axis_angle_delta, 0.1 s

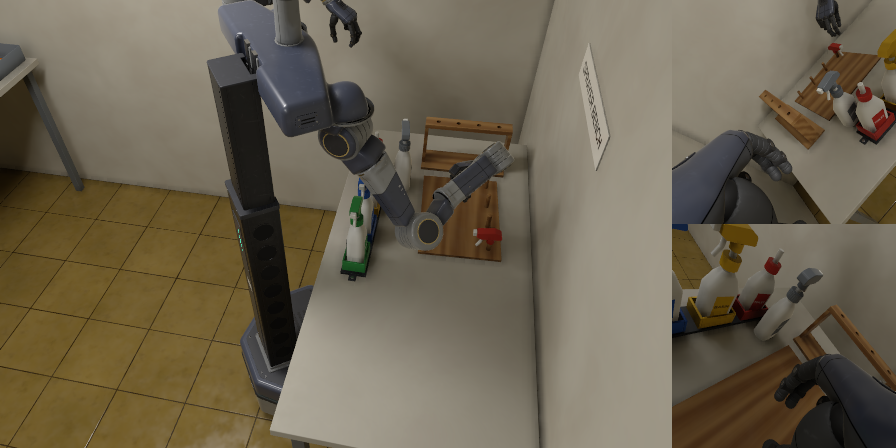R 473 -161 212, -2 -1 -100, 11 99 -1, 39, tips 14 19 124, 23 73 125, 6 74 125, -10 40 66, -22 39 60. L 381 499 415, 0 0 -100, -65 76 0, 49, tips 15 -15 124, 23 -78 126, 6 -79 125, -10 -40 66, -22 -40 59. Base. Camera -326 -1173 1331, 26 66 -71, 92 -39 -3

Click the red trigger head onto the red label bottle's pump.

right position: 2.9 -3.2 -2.6; rotation: 0.02 -0.09 -1.00 9.1; gripper: 3.9; thumb: 0.0 0.0 0.0; index: 0.0 0.1 0.0; middle: 0.0 0.0 0.0; ring: 0.0 0.0 0.0; little: 0.0 0.0 0.0
left position: 0.0 0.0 0.0; gripper: 4.9; thumb: 0.1 0.0 0.0; index: 0.0 0.0 0.0; middle: 0.0 0.1 0.0; ring: 0.0 0.0 0.0; little: 0.0 0.0 0.0
